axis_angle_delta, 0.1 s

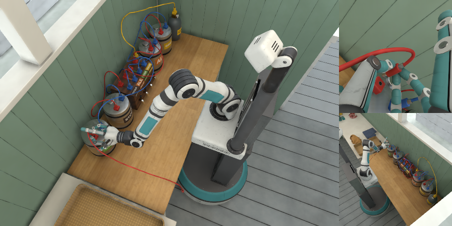R 650 404 263, 97 22 -10, 22 -97 -5, 13, tips 0 -14 146, 103 -33 138, 7 13 145, -7 13 146, -112 -36 129. Base. Camera 62 758 1395, 20 -47 -86, -92 -38 0

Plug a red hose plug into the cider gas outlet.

position: 0.3 0.2 -0.7; rotation: 0.04 0.79 0.62 0.2; gripper: 1.9; thumb: 0.0 3.4 -2.8; index: 0.0 0.0 0.0; middle: -1.6 -2.6 -2.2; ring: 1.5 -2.8 -2.3; little: 0.0 0.0 0.0
base: 0.0 0.0 0.0
